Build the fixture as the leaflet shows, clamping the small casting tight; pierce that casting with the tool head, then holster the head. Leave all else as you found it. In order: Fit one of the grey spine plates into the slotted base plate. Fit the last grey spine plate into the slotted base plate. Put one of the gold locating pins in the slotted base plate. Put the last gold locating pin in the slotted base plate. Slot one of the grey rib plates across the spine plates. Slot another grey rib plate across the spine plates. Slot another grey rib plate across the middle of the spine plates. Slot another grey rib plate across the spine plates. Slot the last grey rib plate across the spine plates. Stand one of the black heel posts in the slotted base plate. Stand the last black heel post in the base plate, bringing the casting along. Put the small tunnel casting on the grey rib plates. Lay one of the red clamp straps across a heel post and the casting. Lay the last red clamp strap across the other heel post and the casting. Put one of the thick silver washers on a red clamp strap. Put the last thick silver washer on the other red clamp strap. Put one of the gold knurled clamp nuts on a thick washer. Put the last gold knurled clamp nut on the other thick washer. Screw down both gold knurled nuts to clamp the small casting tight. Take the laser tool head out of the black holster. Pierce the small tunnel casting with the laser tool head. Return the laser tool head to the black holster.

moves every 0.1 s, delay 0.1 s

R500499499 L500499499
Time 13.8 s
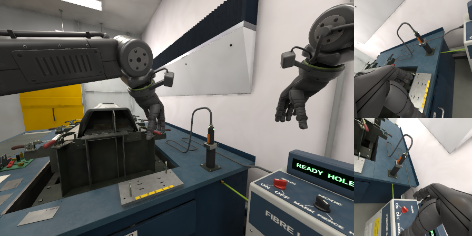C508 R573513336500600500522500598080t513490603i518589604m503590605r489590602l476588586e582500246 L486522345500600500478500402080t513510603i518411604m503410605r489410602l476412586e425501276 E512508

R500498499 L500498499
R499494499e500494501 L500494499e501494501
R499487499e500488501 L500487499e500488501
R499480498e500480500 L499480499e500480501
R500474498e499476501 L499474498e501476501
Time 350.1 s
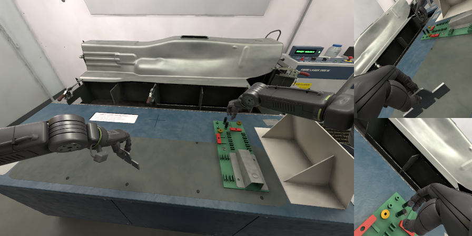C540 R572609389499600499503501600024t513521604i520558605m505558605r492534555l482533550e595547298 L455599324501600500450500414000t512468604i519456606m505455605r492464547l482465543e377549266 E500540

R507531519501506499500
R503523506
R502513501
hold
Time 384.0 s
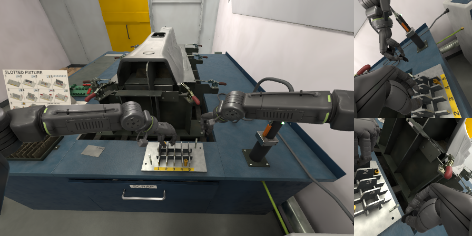C540 R531607357500600491458508590005t510529603i519542603m501550605r492536547l482535543e597539296 L488606337503600503410505456013t512474604i519447606m505448606r492467555l482468550e397548293 E500540

R498544504e489523512 L453490480498476501500
R499544500e492523509 L453490480498476502500
R500540499e494523507 L453490480498476502500
R500534498e494519506 L453490481498476502500
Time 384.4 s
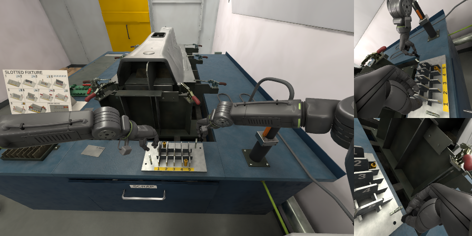C540 R530622359500600490460509591005t510529603i519542603m501550605r492536547l482535543e593546300 L471602331502600502426503432013t512474604i519447606m505448606r492467555l482468550e385547280 E500540

R501521499t499515494i500498500 L455491482498476501500
L459492484498479501500
L473495488498486501500
hold
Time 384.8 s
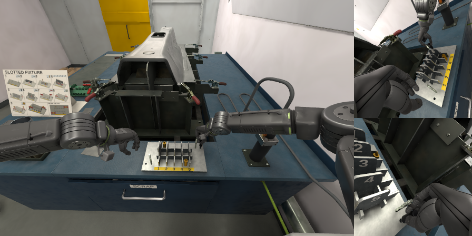C540 R530629359500600491459508591004t510529603i519541604m501550605r492536547l482535543e593549300 L457599325501600501447502415013t512474604i519447606m505448606r492467555l482468550e378548267 E500540

R500500499
hold
L500499499
hold
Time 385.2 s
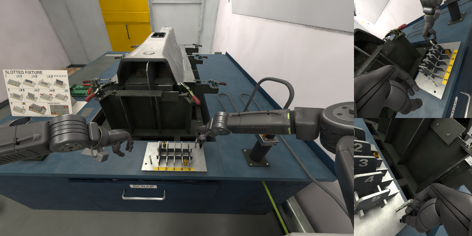C540 R530629359500600491460508591004t510529603i519541604m501550605r492536547l482535543e592549300 L455599324500600500450500414013t512474604i519447606m505448606r492467555l482468550e377548266 E500540

R501499498501500501500
R501501499
R501503499501500502500
R501504499500499502500
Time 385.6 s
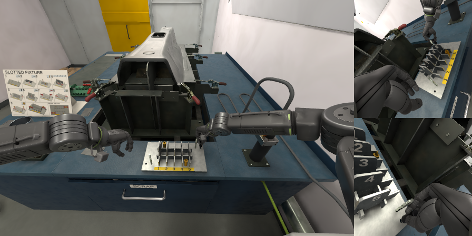C540 R530630360498600492460507591004t510529603i519541604m501550605r492536547l482535543e593550300 L455599324500600500450500414013t512474604i519447606m505448606r492467555l482468550e377548266 E500540

R501504499
R501505499500500501500
R501505499
R501505499
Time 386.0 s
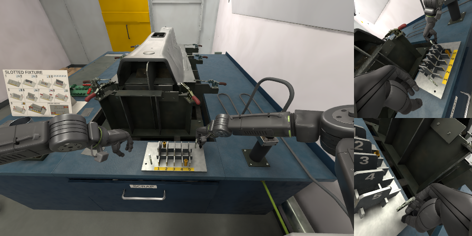C540 R530631360497600492459506591004t510529603i519541604m501550605r492536547l482535543e593551300 L455599324500600500450500414013t512474604i519447606m505448606r492467555l482468550e377548266 E500540

R500506499
R500499499m503487494
hold
hold
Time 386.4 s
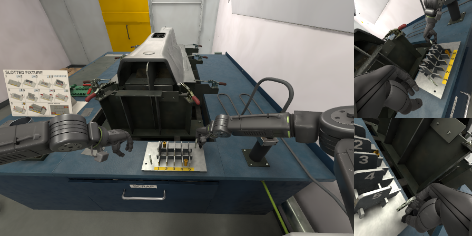C540 R530631360497600492459506591004t510530603i519541604m503551605r492536547l482535543e593552300 L455599324500600500450500414013t512474604i519447606m505448606r492467555l482468550e378548267 E500540

hold
Rt499514495m501487494
hold
hold
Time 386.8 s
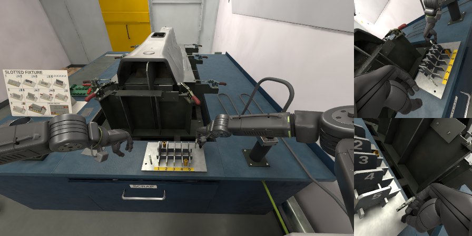C540 R530631360497600492459506591004t510530603i519541604m504552606r492536547l482535543e593552300 L455599324500600500450500414013t512474604i519447606m505448606r492467555l482468550e377548266 E500540

R501498498m501486493
R501495498
hold
Rt501514495i500502500
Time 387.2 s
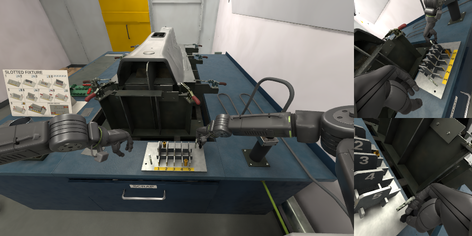C540 R530630359497600492459506591004t508529603i519540603m506552606r492536547l482535543e594551300 L455599324500600500450500414013t512474604i519447606m505448606r492467555l482468550e377548266 E500540

R500498499
Rt503514495
hold
hold
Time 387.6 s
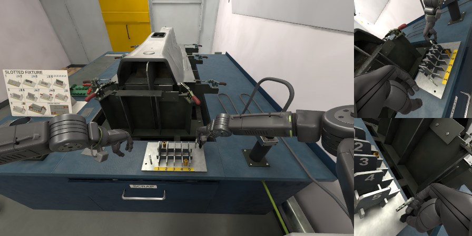C540 R530630359497600492459506591005t509529603i519541603m506552606r492536547l482535543e594551300 L455599324500600500450500414013t512474604i519447606m505448606r492467555l482468550e377548266 E500540

Rt503514495m498484492
R500499499500500499500
R500499499500500498500
R500499499501500498500t502514495i500499500m501484491
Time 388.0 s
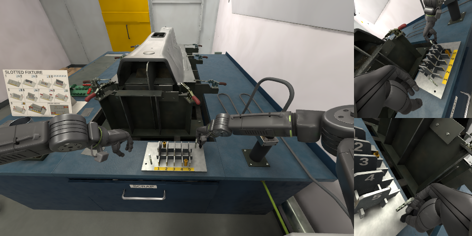C540 R530630359498600491459507591004t511530603i519542604m503551605r492536547l482535543e594551300 L455599324500600500450500414013t512474604i519447606m505448606r492467555l482468550e377548266 E500540

R500500499501500498500
R500500499501500498500
R501500500501499497500
Rm501486493
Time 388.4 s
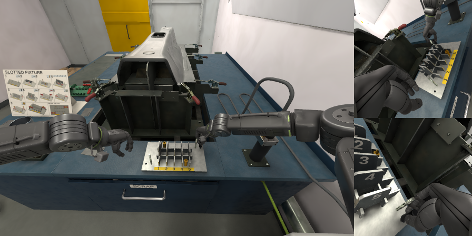C540 R530630359501600493459507591004t512529603i519542604m503550605r492536547l482535543e593551300 L455599324500600500450500414013t512474604i519447606m505448606r492467555l482468550e377548266 E500540

R500501500500500498500
R500503499500500499500
R500504499500500499500
R501505499
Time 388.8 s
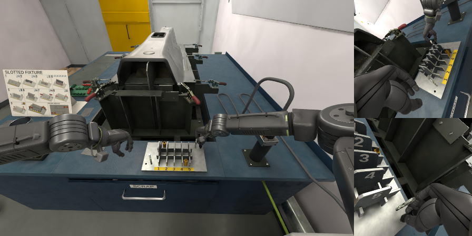C540 R530631360502600493459508591004t512529603i519542604m503551605r492536547l482535543e592551301 L455599324500600500450500414013t512474604i519447606m505448606r492467555l482468550e378548266 E500540

R501505499
R501507499
R501499499
hold
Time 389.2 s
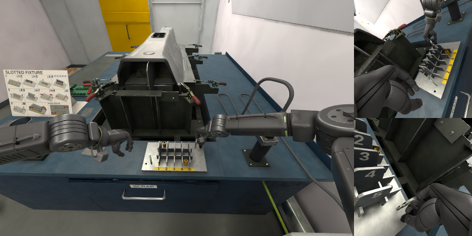C540 R530632360503600493459508591004t512530603i519542604m503551605r492536547l482535543e592552301 L455599324500600500450500414013t512474604i519447606m505448606r492467555l482468550e378548267 E500540

hold
Rt499514495m501487493
hold
hold
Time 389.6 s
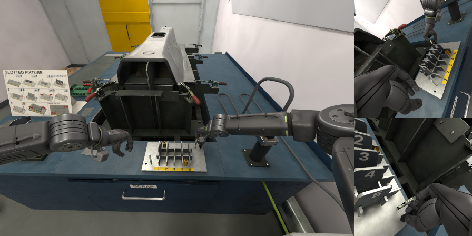C540 R530631360503600493459508591004t512530603i519542604m504551605r492536547l482535543e592551301 L455599324500600500450500414013t512474604i519447606m505448606r492467555l482468550e378548266 E500540

R500496498
R500494498
R500494498501501500500
hold
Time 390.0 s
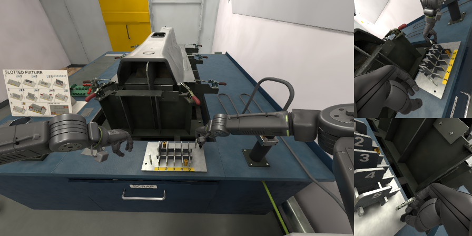C540 R530630359503600493459508591004t511529603i519542604m504551605r492536547l482535543e592551301 L455599324500600500450500414013t512474604i519447606m505448606r492467555l482468550e377548266 E500540

hold
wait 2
R501499499
R501499499499499501500
R501499499498499501500
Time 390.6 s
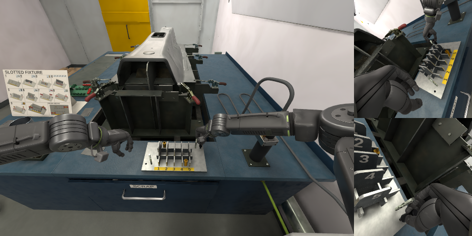C540 R530630359503600493460507591004t511529603i519542604m504551605r492536547l482535543e593551300 L455599324500600500450500414013t512474604i519447606m505448606r492467555l482468550e377548266 E500540

R501499500498500501500
R500500500498500501500
R500500500498500501500
hold
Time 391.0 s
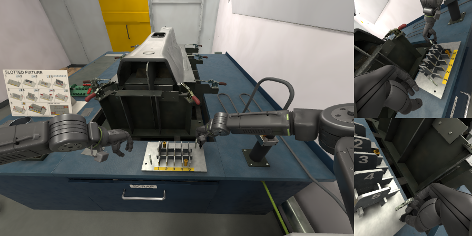C540 R530630360501600490459509591004t511529603i519542604m504551605r492536547l482535543e592551301 L455599324500600500450500414013t512474604i519447606m505448606r492467555l482468550e377548266 E500540

R501500499499500501500
R501502499499500501500
R501504499
R501505499
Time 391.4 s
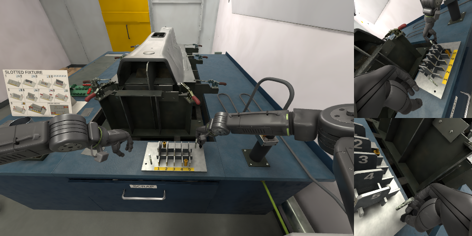C540 R530631360500599489459510591004t511529603i519542604m504551605r492536547l482535543e592551301 L455599324500600500450500414013t512474604i519447606m505448606r492467555l482468550e377548266 E500540

R500505499
R500506499
R500499499
Ri500501500
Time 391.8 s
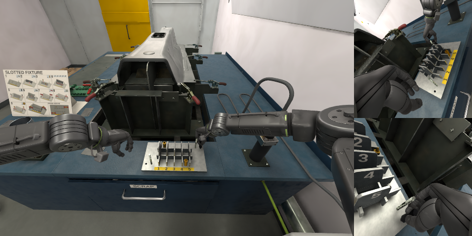C540 R530632360500599489459510591004t511530603i519542604m504551605r492536547l482535543e592552301 L455599324500600500450500414013t512474604i519447606m505448606r492467555l482468550e378548267 E500540

R501499499
hold
hold
hold
